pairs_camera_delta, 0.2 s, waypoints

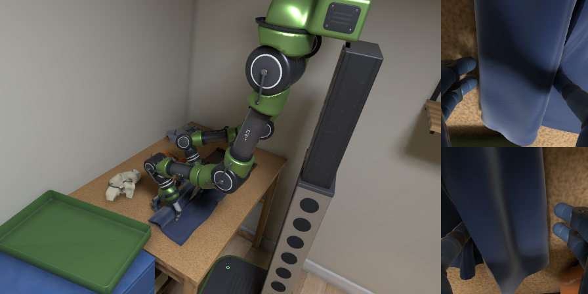R -136 184 1405, -17 83 54, -86 -39 34, 85, tips 0 -52 146, 12 49 147, -12 49 146. L -227 279 1248, -17 82 55, 85 40 -33, 81, tips 0 50 146, 12 -48 147, -12 -49 147. Base. Camera 939, 13 -84 -52

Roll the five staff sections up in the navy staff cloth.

R: position x=-5 y=-7 z=-1 rotation rx=+0.8 ry=-0.5 rz=+1.1 grip=-1 thumb thumb_x=+0 thumb_y=+1 thumb_z=+0 index index_x=+0 index_y=+0 index_z=+0 middle middle_x=+0 middle_y=+0 middle_z=+0 | L: position x=-1 y=+0 z=+1 rotation rx=+0.2 ry=-0.2 rz=+0.4 grip=-2 thumb thumb_x=+0 thumb_y=-3 thumb_z=+0 index index_x=+0 index_y=+0 index_z=+0 middle middle_x=+0 middle_y=+0 middle_z=+0 | base forward=+0 left=+0 turn_left=+0.0
